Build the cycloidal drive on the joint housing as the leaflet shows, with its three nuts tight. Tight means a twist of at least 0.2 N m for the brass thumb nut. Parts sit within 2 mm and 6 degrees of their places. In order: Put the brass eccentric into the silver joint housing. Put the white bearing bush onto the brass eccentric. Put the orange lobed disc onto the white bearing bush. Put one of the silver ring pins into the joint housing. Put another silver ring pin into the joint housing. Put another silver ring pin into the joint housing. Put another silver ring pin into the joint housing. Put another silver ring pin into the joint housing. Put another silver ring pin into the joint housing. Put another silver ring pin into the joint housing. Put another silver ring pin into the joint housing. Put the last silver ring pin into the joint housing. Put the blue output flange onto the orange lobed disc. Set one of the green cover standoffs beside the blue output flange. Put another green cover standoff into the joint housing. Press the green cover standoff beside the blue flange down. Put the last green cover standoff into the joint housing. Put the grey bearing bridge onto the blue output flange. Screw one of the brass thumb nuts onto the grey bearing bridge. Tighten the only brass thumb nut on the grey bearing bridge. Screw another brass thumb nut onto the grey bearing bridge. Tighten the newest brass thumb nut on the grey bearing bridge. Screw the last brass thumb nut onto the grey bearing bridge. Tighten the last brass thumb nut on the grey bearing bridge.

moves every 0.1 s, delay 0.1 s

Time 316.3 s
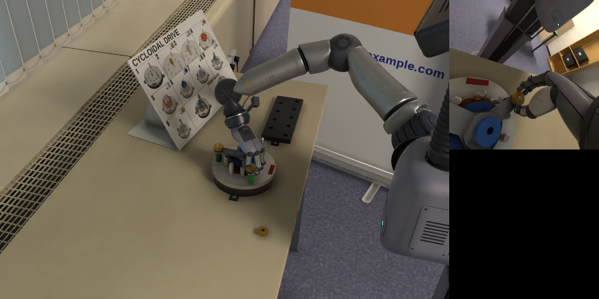C538 R522704495500600500553500415027t504519604i521557605m505561605r492535549e576636519

Rt507497500i499506500
Rt505499500r500500504
R500499499500497500500
R500499499500485500500r500500502
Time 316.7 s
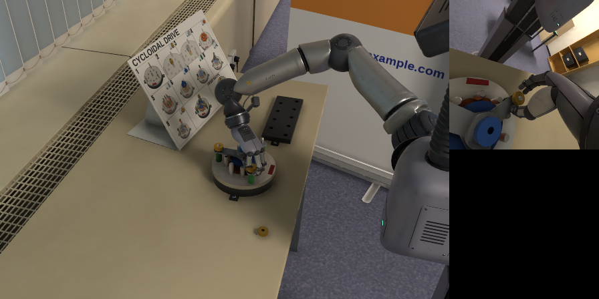C538 R522704495500600500553500415035t511516604i520563605m505563605r492534554e576636519

R500499499500471500500
R500499498500461500500r500500501
R500500499500459500500
R501499499500467500500
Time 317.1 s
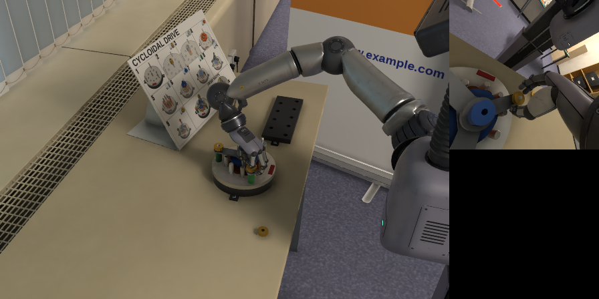C538 R522704495499600499583500444035t512516604i520563605m505563605r492534555e570636514

R501499499501477500500
R501499499501488500500
hold
hold
